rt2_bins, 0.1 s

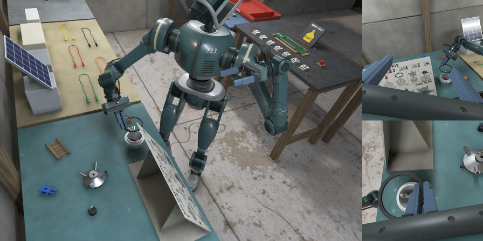R 499 -171 153, 32 56 -77, 87 -49 0, 6. L 351 198 466, 64 -74 -21, -76 -56 -33, 110. Base. Camera 1155 281 983, -69 -20 -70, -39 91 12

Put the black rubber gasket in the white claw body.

0 126 130 119 129 126 128 255 128 128 128 128 128 128 0 128 128 128
